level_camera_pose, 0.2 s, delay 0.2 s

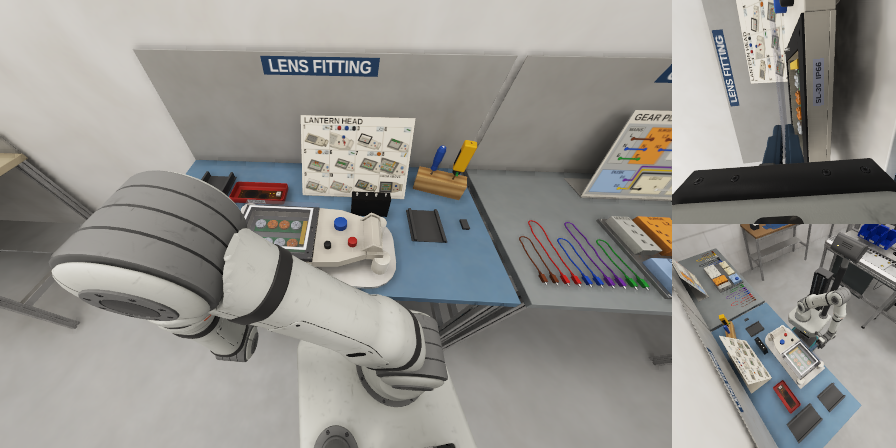R -193 530 326, 6 6 100, -1 100 -6, 4. Base. Head -8 51. Camera 641, 0 78 63, 100 0 0
R452633332506506600499600494004 B500500500 E500500

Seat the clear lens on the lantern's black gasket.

R452634332506505600499600495000
